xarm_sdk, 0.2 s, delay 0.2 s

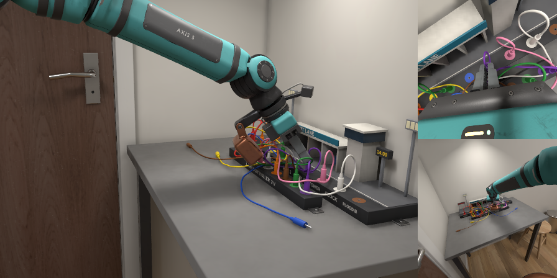R 798 42 66, 55 -16 -82, -29 -96 0, 5. Camera 292 -757 342, 31 92 -25, 95 -32 1
arm.set_servo_cartesian([797.9, 42.3, 65.6, -179.7, -35.1, -17.0])
arm.set_gripper_position(41)

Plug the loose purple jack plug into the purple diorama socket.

arm.set_servo_cartesian([798.7, 42.7, 61.4, -179.8, -34.9, -17.0])
arm.set_gripper_position(157)
